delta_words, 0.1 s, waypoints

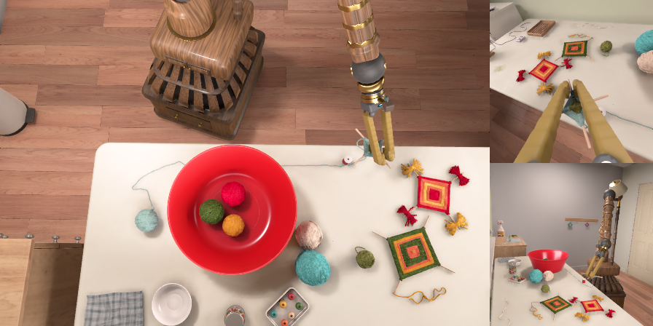R 456 1099 288, 34 66 -67, -89 1 -45, 9. Camera 1218, -1 97 24, 100 1 0

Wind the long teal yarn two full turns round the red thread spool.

R left 40 down 9 near 1 tipleft 1 close 1
